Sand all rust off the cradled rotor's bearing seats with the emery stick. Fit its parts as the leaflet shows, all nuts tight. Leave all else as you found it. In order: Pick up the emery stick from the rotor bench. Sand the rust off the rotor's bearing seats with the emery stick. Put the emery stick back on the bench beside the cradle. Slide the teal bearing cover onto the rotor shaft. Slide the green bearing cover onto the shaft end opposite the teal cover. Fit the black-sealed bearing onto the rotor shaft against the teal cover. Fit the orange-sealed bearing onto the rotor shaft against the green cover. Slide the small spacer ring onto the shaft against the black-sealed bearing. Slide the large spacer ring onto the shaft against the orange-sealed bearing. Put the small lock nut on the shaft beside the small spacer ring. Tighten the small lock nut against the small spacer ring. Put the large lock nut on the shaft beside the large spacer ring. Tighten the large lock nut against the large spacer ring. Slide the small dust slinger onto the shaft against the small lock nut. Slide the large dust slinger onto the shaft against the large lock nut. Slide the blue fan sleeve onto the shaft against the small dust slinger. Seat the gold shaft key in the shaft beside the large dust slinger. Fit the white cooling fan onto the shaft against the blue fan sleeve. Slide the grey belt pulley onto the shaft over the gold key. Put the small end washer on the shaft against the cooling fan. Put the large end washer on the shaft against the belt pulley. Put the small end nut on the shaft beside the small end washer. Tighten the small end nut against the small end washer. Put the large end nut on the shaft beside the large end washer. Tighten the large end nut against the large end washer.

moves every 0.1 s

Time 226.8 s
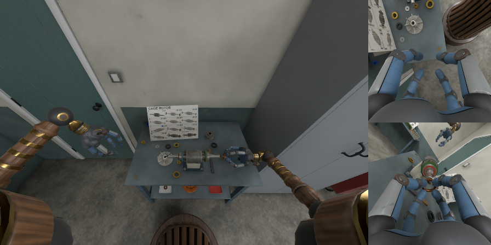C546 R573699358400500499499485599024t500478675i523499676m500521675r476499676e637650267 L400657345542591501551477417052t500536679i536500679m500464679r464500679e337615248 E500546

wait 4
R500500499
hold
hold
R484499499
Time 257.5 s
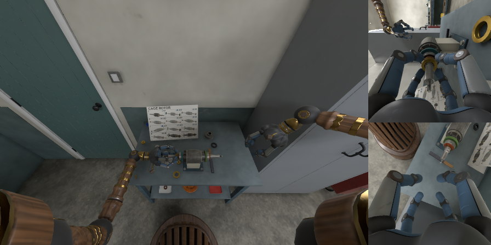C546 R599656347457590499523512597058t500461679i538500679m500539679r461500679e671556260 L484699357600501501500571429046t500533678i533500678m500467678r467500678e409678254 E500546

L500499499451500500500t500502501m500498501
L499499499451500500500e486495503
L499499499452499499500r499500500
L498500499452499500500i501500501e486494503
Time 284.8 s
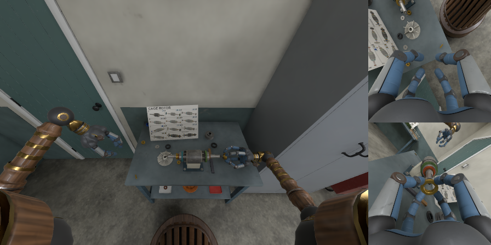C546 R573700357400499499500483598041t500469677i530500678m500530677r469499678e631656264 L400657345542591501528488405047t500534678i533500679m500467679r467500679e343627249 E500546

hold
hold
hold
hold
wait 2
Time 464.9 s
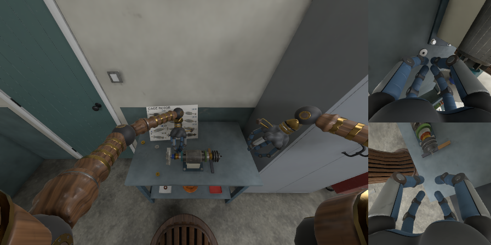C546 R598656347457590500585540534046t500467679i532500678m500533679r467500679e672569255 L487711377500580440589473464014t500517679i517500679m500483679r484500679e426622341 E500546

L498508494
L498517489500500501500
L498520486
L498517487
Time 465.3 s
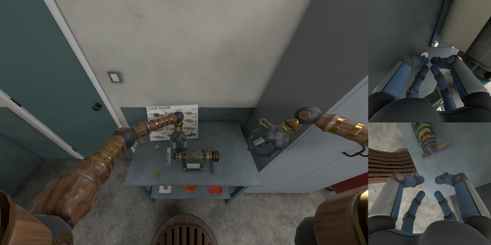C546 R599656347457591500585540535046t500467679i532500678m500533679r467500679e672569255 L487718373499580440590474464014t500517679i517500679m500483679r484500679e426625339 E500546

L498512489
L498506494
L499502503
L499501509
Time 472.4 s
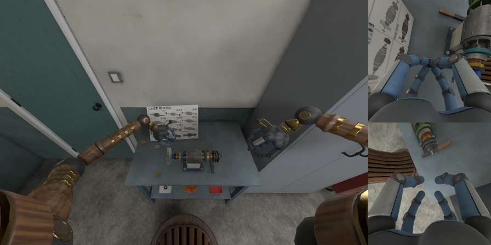C546 R599656347457590500585540535046t500467679i532500678m500533679r467500679e672570255 L477699390565576500566443451012t500516674i518501675m499484675r483502675e374637304 E500546

L471495483499500481500e489525459
L472496481499500482500e492524459
L475497479499500482500e499525461
L478499478499500481500e505525463
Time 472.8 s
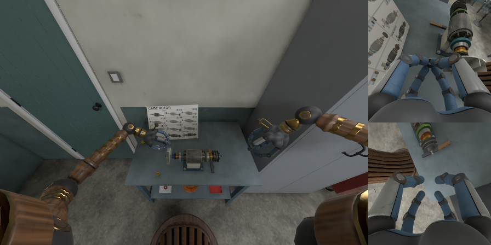C546 R599656347457590500585540535046t500467679i532500678m500533679r467500679e672569255 L466696381584555501549427452012t500516674i518501675m499484675r483502675e371648285 E500546

L480500477500500481500
L484502474500501482500
L487505472499501482500
L490506471499501482500
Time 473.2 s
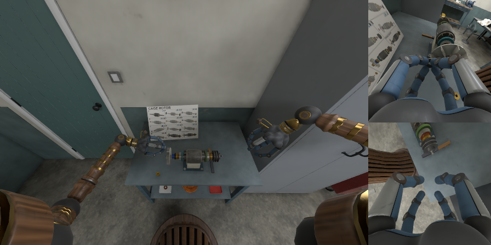C546 R599656348457590500585540535046t500467679i532500678m500533679r467500679e672570255 L460696371595530502527417452012t500516674i518501675m499484675r483502675e376659269 E500546

L493507470499501482500
L496507470499501482500e521518479
L499508471499501483500e520515483
L502506477499501487500
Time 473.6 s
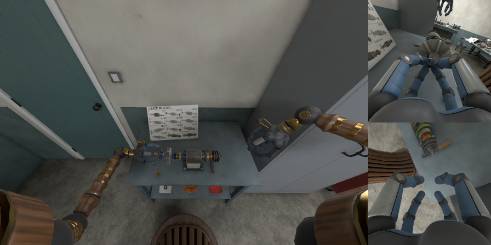C546 R599656348457591500585540535046t500467679i532500678m500533679r467500679e672570255 L459698359600505503505413451012t500516674i518501675m499484675r483502675e386668257 E500546

L505504486499502493500
L504502494500502497500
L502501497
hold
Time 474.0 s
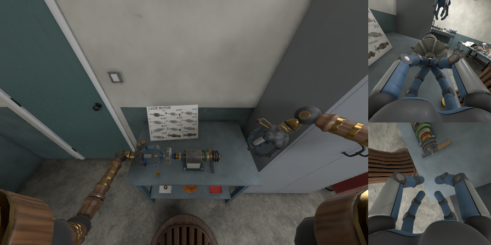C546 R599656348457591500585540535046t500467679i532500678m500533679r467500679e672570255 L460699357600500501501413451012t500516674i518501675m499484675r483502675e389670256 E500546

hold
hold
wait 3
L499500500
hold
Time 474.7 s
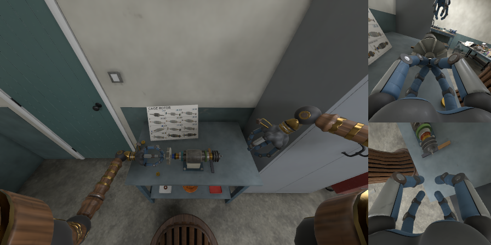C546 R599656348457591500585540535046t500467679i532500678m500533679r467500679e672570256 L460699357600500501501413451012t500516674i518501675m499484675r483502675e389670256 E500546

hold
hold
L501499499
L502500499
L504500499
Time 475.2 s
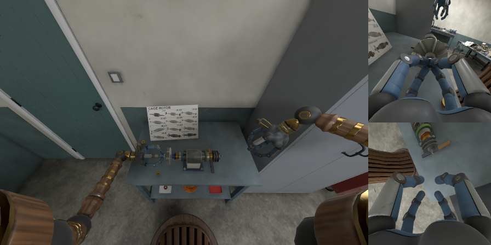C546 R599656348457591500585540535046t500467679i532500678m500533679r467500679e672570256 L461699357600500501501413451012t500516674i518501675m499484675r483502675e389670256 E500546

L504500499
L504499498
L504499498
hold
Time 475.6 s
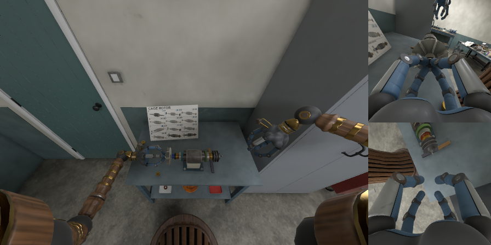C546 R599656348457591500585540535046t500467679i532500678m500533679r467500679e672570256 L463699357600500501501413451012t500516674i518501675m499484675r483502675e390671256 E500546

L500500499
hold
hold
L505500499
L510499499
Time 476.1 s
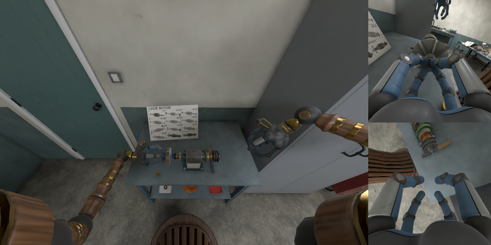C546 R599656348457591500585540535046t500467679i532500678m500533679r467500679e672570256 L463699357600500501501413451012t500516674i518501675m499484674r483502675e391671256 E500546

L510499499
L507500499
L504500499
hold
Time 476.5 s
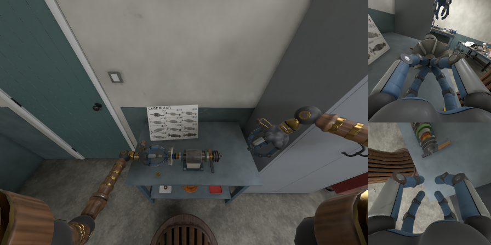C546 R599656348457591500585540535046t500467679i532500678m500533679r467500679e672570256 L467699357600500501501413451012t500516674i518501675m499484674r483502675e392671256 E500546

hold
hold
R489504504501500499500 Li477499485
R479508509501500497500 L501499499t500494496i484499491m501513492r515497491
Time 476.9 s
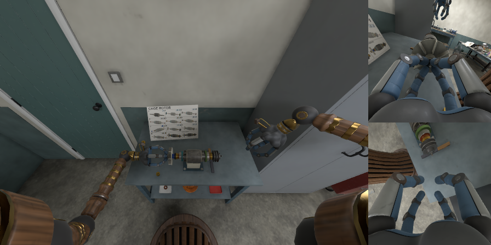C546 R596657349458591500585539535046t500467679i532500678m500533679r467500679e672570257 L467699358600500501501413451012t500516674i518501675m499484675r483502675e392672256 E500546

R475509510501499496500 Lt500505501i500499499m501498500r500498499
R478507508502499497500 L500500499t500513504i511499503m501488504r489498503
R487504503 Lt500514505i513499504m501485505r487497504
L499499498t500511504i512499504m500488504r487498504
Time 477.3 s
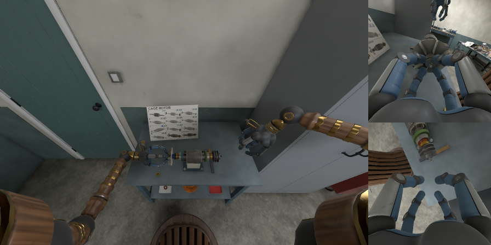C546 R589660352462592501586535536046t500467679i532500678m500533679r467500679e671570265 L467699357600500501501413452032t500527678i525500677m500475677r475500677e393671256 E500546

L496498498t500503501i505500501r495499501
L492499499i501500500m500499500r499500500
L489500499
L487499499t500498500i498500500m500502500r502500500
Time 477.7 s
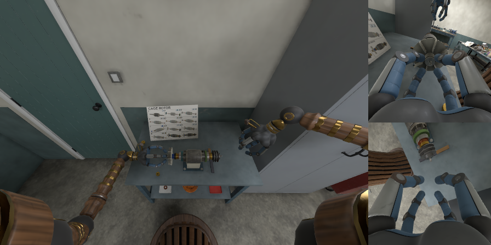C546 R589660352462592502586535536046t500467679i532500678m500533679r467500679e671571265 L465699357600500501501413451040t500530679i530500679m500470679r470500679e391671256 E500546

L478493498500500504500t500496498i496500498m500505498r504500498e483492498
R499499499 L469486496500500509500t500499500i499500500m500501500r501500500e472486494
L466479494500500514500e465481491
L468475494500501517500t500501501
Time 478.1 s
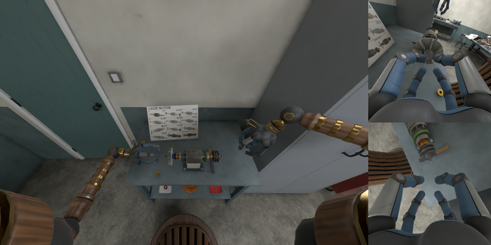C546 R589660352462592502586535536046t500467679i532500678m500533679r467500679e671571265 L452693356599516501515414452037t500529679i528500678m500472678r472500678e381666252 E500546

L470473494500501518500
L471473493500501518500
L471474493500500518500
L469473494500500518500
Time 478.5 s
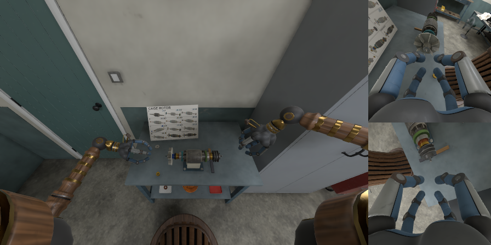C546 R589660352462592501586535536046t500467679i532500678m500533679r467500679e671571265 L439683353590543501538421452037t500529679i529500679m500472679r471500679e365654249 E500546

L466473494500501518500e464463502
L464473493500501518500e465461503
L464474493500500517500e468461502
L464474493500500517500
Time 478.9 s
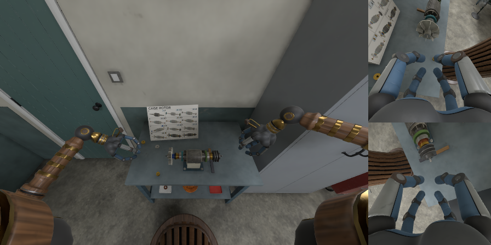C546 R589660352462592501586535536046t500467679i532500678m500533679r467500679e671571265 L425673351577564500556432452037t500529679i529500679m500472679r471500679e350637249 E500546

L465473492500500518500
L465473491500500518500
L465473491500500518500
L467474491500500518500
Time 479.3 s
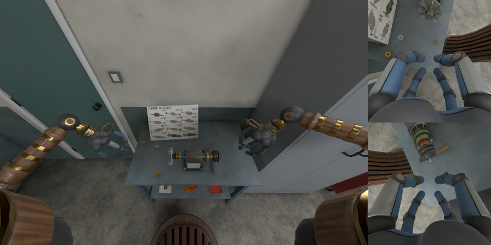C546 R589660352462592501586535536046t500467679i532500678m500533679r467500679e671571265 L409662347557582500573450453037t500529679i529500679m500472679r471500679e339620248 E500546

L474479493500500515500e485464503
L481485495500500510500e490473502
L490492497500500505500
L497497498
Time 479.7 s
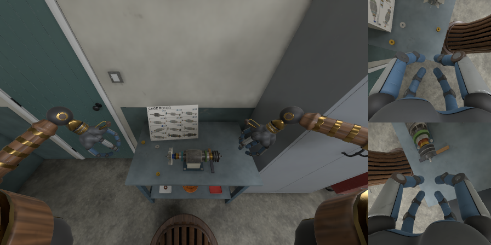C546 R589660352462592502586535536046t500467679i532500678m500533679r467500679e671571266 L399656345543591501580463453037t500529679i529500679m500472679r471500679e335608248 E500546

hold
R500499499
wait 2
R501500499
L501500499
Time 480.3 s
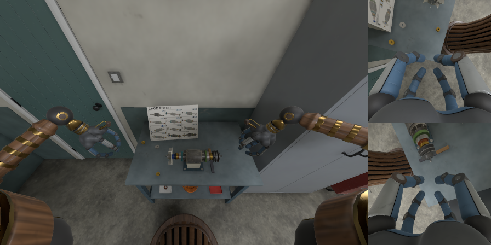C546 R589661352462592502586535536046t500467679i532500678m500533679r467500679e671571266 L399656345543591500580463453037t500529679i529500679m500472679r471500679e335608248 E500546

R501499499
R501499499
hold
L500499498
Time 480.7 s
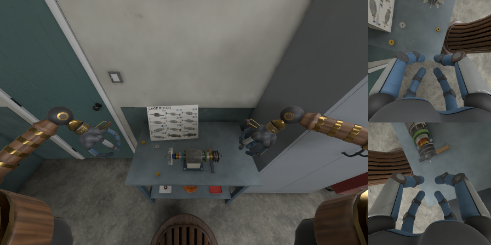C546 R590660352462592502586535536046t500467679i532500678m500533679r467500679e671571265 L400656345543590500580463453037t500529679i529500679m500472679r471500679e335609248 E500546

B501503505
L500499499 B501513519
B502525537
B502533548
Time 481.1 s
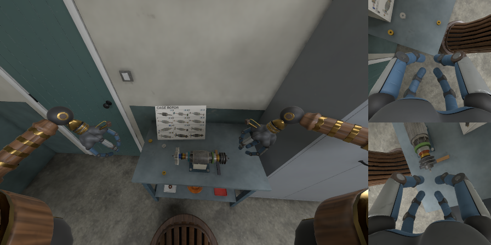C546 R588661353461592502586536536046t500467679i532500678m500533679r467500679e671571262 L398656345542591500580463453037t500529679i529500679m500472679r471500679e334608251 E500546

B502534549
B502528540
B501516523
hold
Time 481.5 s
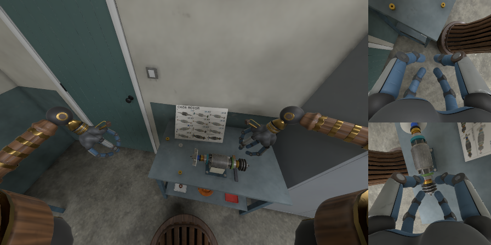C546 R591660352463593501587534536046t500467679i532500678m500533679r467500679e675571265 L401657345544590500580462453037t500529679i529500679m500472679r471500679e339609247 E500546

hold
hold
hold
hold
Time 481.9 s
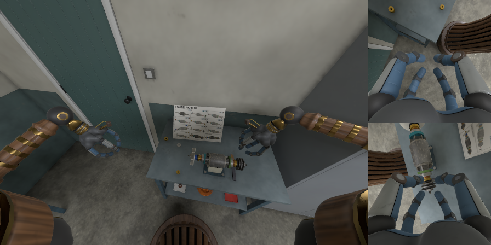C546 R589661352461592501586536536046t500467679i532500678m500533679r467500679e669571265 L399656345542591500580463453037t500529679i529500679m500472679r471500679e333608248 E500546

hold
hold
hold
hold
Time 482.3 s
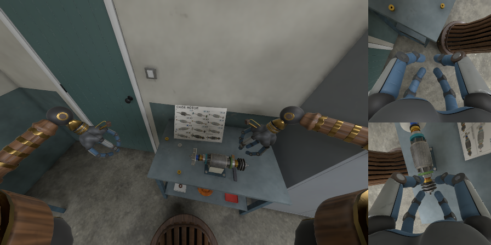C546 R590660352462592502586535536046t500467679i532500678m500533679r467500679e672571265 L400656345543590500580462453037t500529679i529500679m500472679r471500679e336609248 E500546

R500501500
R491505504500500499500
R480509509501500497500
R469515515502500496500
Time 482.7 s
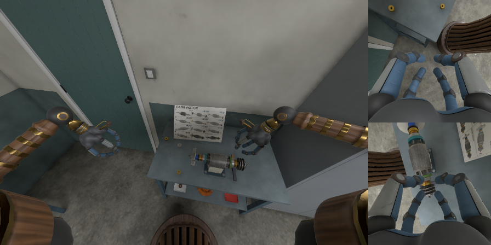C546 R584664356464593502587533536046t500467679i532500678m500533679r467500679e670572271 L400656345542591500580463453037t500529679i529500679m500472679r471500679e335608248 E500546

R461519519502499495500e486505548
R458520521502499494500e480505556
R459520520502500494500e477508554
R459520520502500495500e474511552
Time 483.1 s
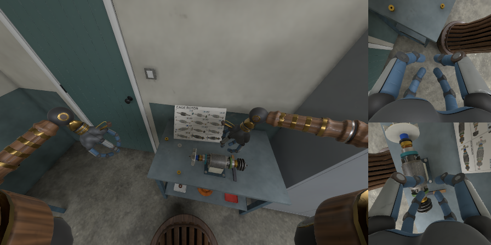C546 R566674364472596504589525538046t500467679i532500678m500533679r467500679e662576292 L400657345543590500580463453037t500529679i529500679m500472679r471500679e335609247 E500546

R459520520501500495500e470511553
R459521521501500495500e467510552
R459520521501500495500
R459519521500500495500
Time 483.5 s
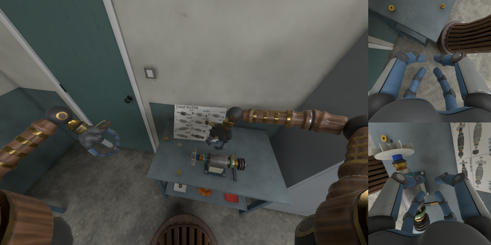C546 R548682374479598503591518538046t500467679i532500678m500533679r467500679e648578314 L400656345542591500580463453037t500529679i529500679m500472679r471500679e335608247 E500546

R459520521500500495500e455513546
R459519520500500495500e453511543
R458518519500500495500e453513538
R458518518500501495500e449514536
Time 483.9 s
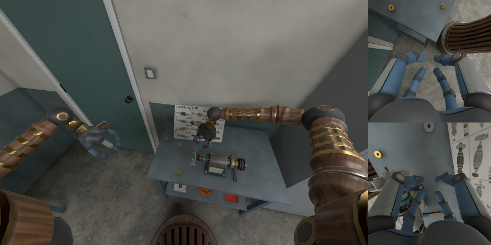C546 R530691383487599502592511538046t500467679i532500678m500533679r467500679e628584333 L400656345543591500580463453037t500529679i529500679m500472679r471500679e335608247 E500546

R457517519500501495500e448513532
R456517517500500496500e447514528
R456516516500500496500e447513524
R456516516500501497500e445514521
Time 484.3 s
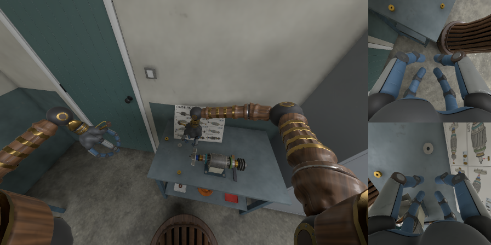C546 R511699391494600500593505537046t500467679i532500678m500533679r467500679e605590345 L400656345543591500580463453037t500529679i529500679m500472679r471500679e335608247 E500546

R456516516501501497500e443514518
R457519515501501497500e442515514
R460521513500501497500
R473520509501501498500
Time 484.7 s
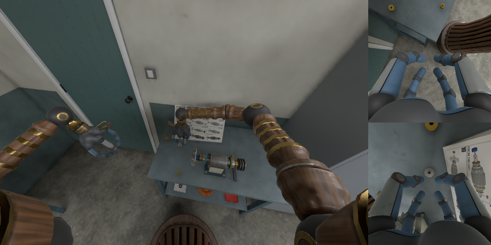C546 R494707396499600499593501535046t500467679i532500678m500533679r467500679e581597351 L400657345543591500580463453037t500529679i529500679m500472679r471500679e336608247 E500546

R486517505501500499500
R496509502
hold
hold
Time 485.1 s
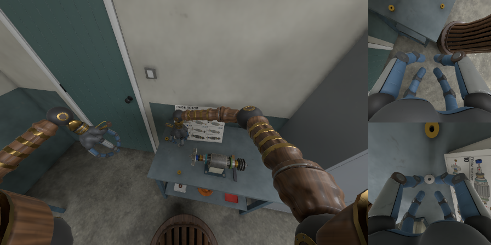C546 R490712398500600500594500535046t500467679i532500678m500533679r467500679e574600351 L400656345543590500580463453037t500529679i529500679m500472679r471500679e336608247 E500546

hold
hold
hold
hold
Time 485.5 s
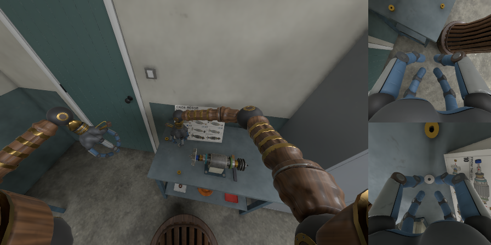C546 R491712398500600500593500535046t500467679i532500678m500533679r467500679e575600351 L400657345543590500580463453037t500529679i529500679m500472679r471500679e336609247 E500546

R502509498
R502520498e491511498
R501525497
R501522498
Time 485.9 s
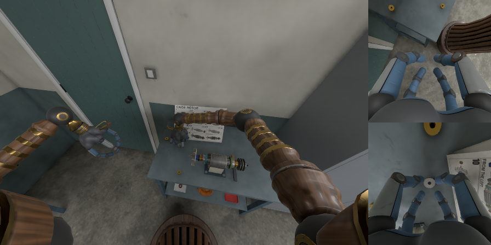C546 R491721397500600499594500535046t500467679i532500678m500533679r467500679e573604350 L400656345543590500580463453037t500529679i529500679m500472679r471500679e336608247 E500546

R501515499
R501507499501500500500
hold
hold
